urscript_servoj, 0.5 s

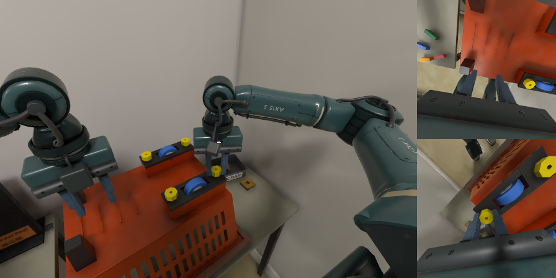R joints 85 54 -77 114 -89 99 82, 415 -225 317, 0 1 -100, 39 92 0, 27. L joints 97 24 -83 105 -81 98 -91, 401 46 367, 0 0 -100, 13 -99 0, 42. Torso joints 416. Base. Camera 108 -41 662, 73 -38 -57, -46 -89 0
servoj([1.4765, 0.9488, -1.3448, 1.9843, -1.5540, 1.7267, 1.4280]) # right
rq_move(193) # right
servoj([1.6898, 0.4186, -1.4402, 1.8306, -1.4210, 1.7130, -1.5839]) # left
rq_move(158) # left
set_torso([0.416])
set_base([0.000, 0.000, 0.0000])

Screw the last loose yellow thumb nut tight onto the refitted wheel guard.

servoj([1.4685, 0.9515, -1.3460, 1.9828, -1.5569, 1.7236, 2.5147]) # right
rq_move(200) # right
servoj([1.6845, 0.4185, -1.4445, 1.8328, -1.4271, 1.7081, -1.5832]) # left
set_torso([0.420])
set_base([0.000, 0.000, 0.0001])
